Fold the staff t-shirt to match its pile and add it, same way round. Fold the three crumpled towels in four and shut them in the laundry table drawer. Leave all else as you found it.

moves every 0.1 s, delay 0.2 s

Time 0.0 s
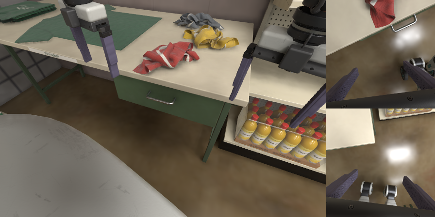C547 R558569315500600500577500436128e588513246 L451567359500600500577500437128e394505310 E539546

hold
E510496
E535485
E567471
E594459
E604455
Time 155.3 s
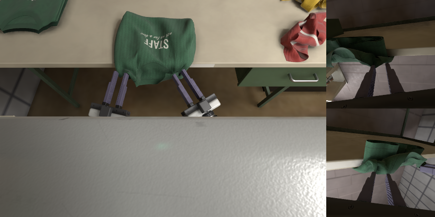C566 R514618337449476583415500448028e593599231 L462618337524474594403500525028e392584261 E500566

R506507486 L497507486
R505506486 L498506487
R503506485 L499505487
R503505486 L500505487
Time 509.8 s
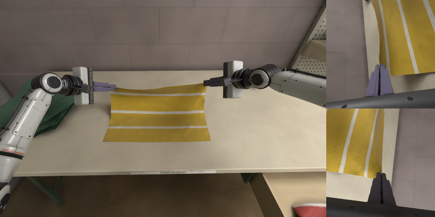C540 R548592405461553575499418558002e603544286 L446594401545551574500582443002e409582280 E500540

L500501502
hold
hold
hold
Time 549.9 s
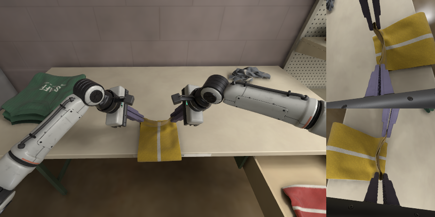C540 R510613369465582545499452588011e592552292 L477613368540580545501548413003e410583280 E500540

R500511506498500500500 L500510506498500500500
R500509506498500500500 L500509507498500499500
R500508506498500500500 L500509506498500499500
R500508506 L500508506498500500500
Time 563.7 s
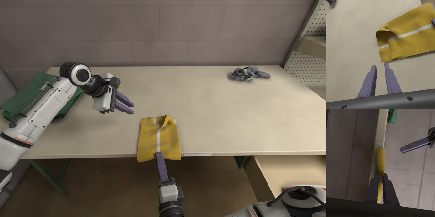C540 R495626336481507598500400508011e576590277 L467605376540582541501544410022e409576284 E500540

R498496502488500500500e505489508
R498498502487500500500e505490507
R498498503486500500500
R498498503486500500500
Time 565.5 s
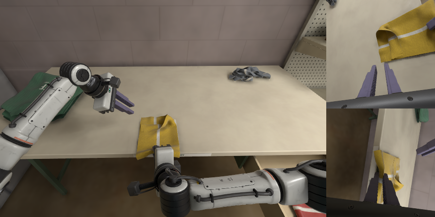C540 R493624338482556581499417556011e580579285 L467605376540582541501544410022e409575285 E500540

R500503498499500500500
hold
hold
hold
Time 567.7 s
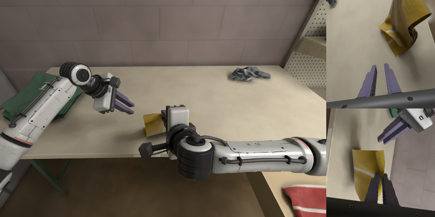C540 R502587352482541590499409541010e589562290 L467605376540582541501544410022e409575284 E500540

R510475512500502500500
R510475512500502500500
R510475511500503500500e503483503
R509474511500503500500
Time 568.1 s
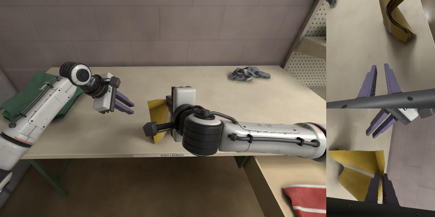C540 R506576357484540590501409541010e591556291 L467605376540582541501544410022e409575284 E500540

R509476511500502500500
R506486507
R502495502
hold
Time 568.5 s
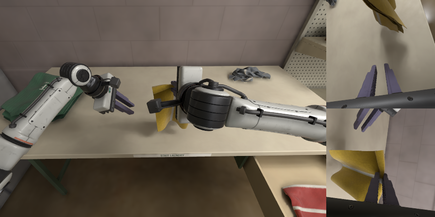C540 R510566362487541590502409541010e592550292 L467605376540582541501544410022e409576284 E500540

hold
hold
hold
hold
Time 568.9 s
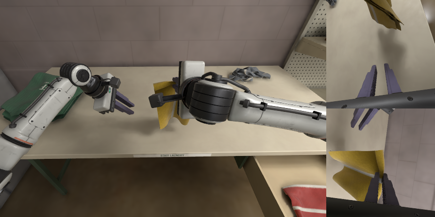C540 R510565362487540591502409541010e592550292 L467605376540582541501544410022e409576284 E500540

hold
hold
hold
hold
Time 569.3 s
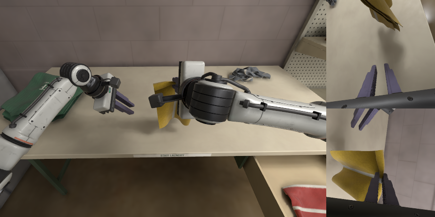C540 R510565362487540591502409541010e592550292 L467605376540582541501544410022e409576284 E500540

hold
hold
hold
hold
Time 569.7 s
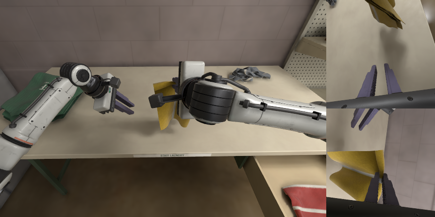C540 R510565362487540591502409541010e592550292 L467605376540582541501544410022e409576284 E500540

hold
hold
hold
hold
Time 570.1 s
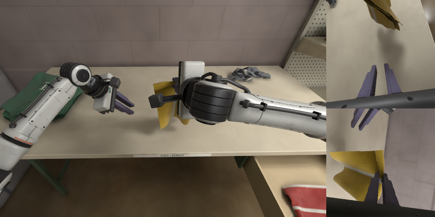C540 R510565362487540591502409541010e592550292 L467605376540582541501544410022e409576284 E500540

hold
hold
hold
hold
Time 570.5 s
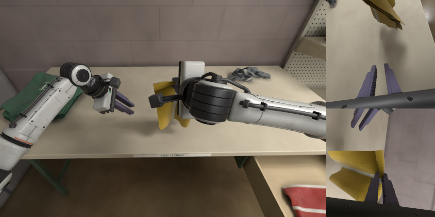C540 R510565362487540591502409541010e592550292 L467605376540582541501544410022e409576284 E500540

hold
hold
hold
hold
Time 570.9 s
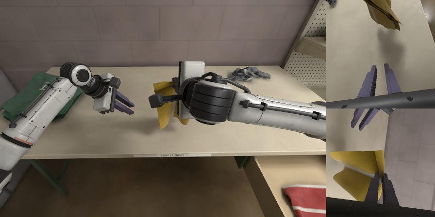C540 R510565362487540591502409541010e592550292 L467605376540582541501544410022e409576284 E500540

hold
hold
hold
hold
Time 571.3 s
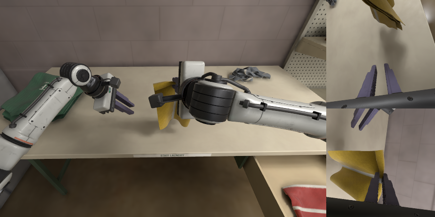C540 R510565362487540591502409541010e592550292 L467605376540582541501544410022e409576284 E500540

hold
hold
hold
hold
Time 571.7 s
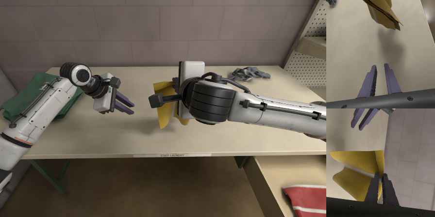C540 R510565362487540591502409541010e592550292 L467605376540582541501544410022e409576284 E500540

hold
hold
hold
hold
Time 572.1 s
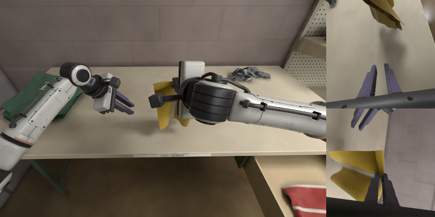C540 R510565362487540591502409541010e592550292 L467605376540582541501544410022e409576284 E500540

hold
hold
hold
hold
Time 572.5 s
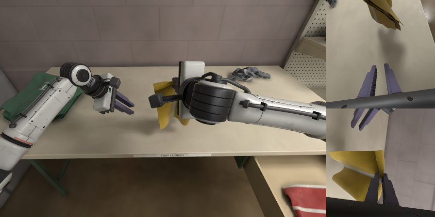C540 R510565362487540591502409541010e592550292 L467605376540582541501544410022e409576284 E500540

hold
hold
hold
hold
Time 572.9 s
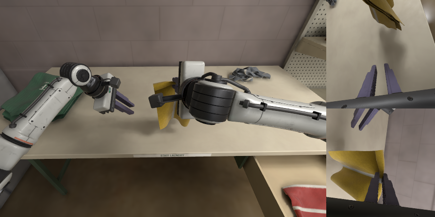C540 R510565362487540591502409541010e592550292 L467605376540582541501544410022e409576284 E500540

hold
hold
hold
hold
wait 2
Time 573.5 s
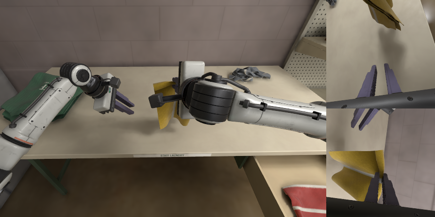C540 R510565362487540591502409541010e592550292 L467605376540582541501544410022e409576284 E500540

hold
R513500499497504501500
R527499498495508501500
R531499497494509501500
R531499498493510501500
R531499498493510501500
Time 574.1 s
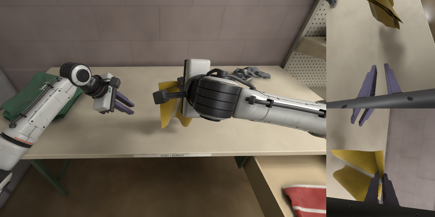C540 R517565361493545589506411545010e595549290 L467605376540582541501544410022e409576284 E500540

R531499498493510501500
R531499497493509501500
R532499497494509501500e512492494
R534499495495510502500
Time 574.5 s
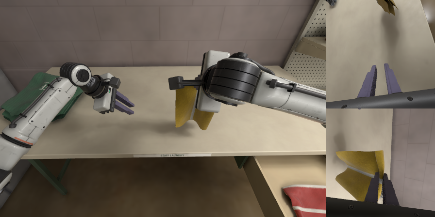C540 R529565360504553585514416552010e598548289 L467605376540582541501544410022e409576284 E500540

R536500494497511502500
R537500493497511502500
R537500493497511502500
R537500493497510501500
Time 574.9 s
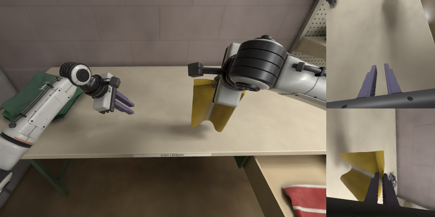C540 R546564358516560579526421555010e606545284 L467605376540582541501544410022e409576284 E500540

R537500493497510501500
R537500492497511502500
R537500492497511502500
R537500493498510501500
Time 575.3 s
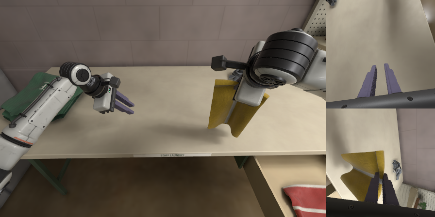C540 R563564354526564573537424554010e612545278 L467605376540582541501544410022e409575284 E500540

R537500493498510501500
R537500492497511502500e512495487
R537501492497511502500e512495486
R537500492497510502500e511496486
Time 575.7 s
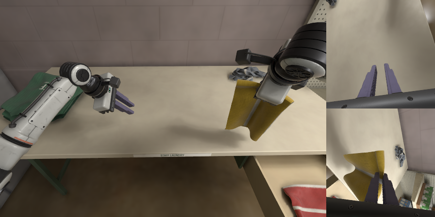C540 R579564351535567565547427550010e618544272 L467605376540582541501544410022e409576284 E500540

R536500492497510502500e510497487
R535502488498510501500e513498483
R534504484499509501500
R533505482499508502500
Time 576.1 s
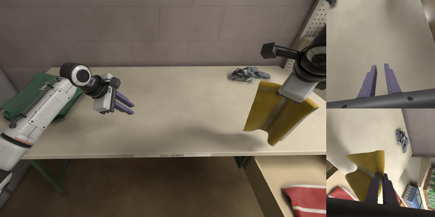C540 R596565347542571556557431544010e624543265 L467606376540582541501544410022e409576284 E500540

R532505483499509502500
R532505483499509502500
R533505482499508502500
R533505482499508502500
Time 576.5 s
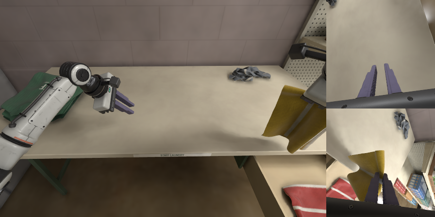C540 R610567339547573549564433537010e629542255 L467605376540582541501544410022e409575285 E500540

R532505482499509502500
R532505483499509502500
R533505482499508502500
R533504482499508502500
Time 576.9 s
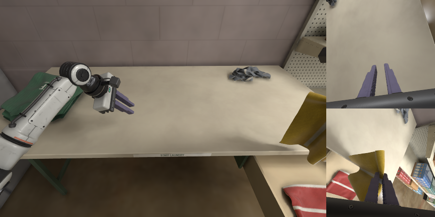C540 R625569331551575542571436529010e633541244 L467605376540582541501544410022e409575284 E500540

R532504482499509502500
R532505482499509502500
R532505482499508502500
R532505482499508502500
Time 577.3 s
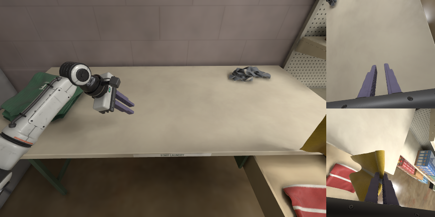C540 R639571323553578534576439521010e636539234 L467605376540582541501544410022e409575284 E500540

R532506483499508502500
R529510485499507502500
R526515487499505503500
R525518489500504504500
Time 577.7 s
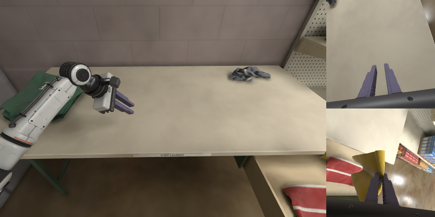C540 R653574315554580526580442512010e637536226 L467605376540582541501544410022e409575284 E500540

R525518489500503504500
R524518488500503503500
R524518488500503503500
R525518489499504504500
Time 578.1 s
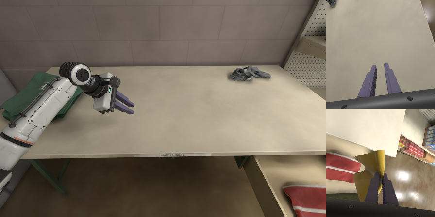C540 R663581311551583523584446508010e637534221 L467605376540582541501544410022e409575284 E500540

R525517489499504504500
R524518489500503503500
R523516489500503503500
R514510493
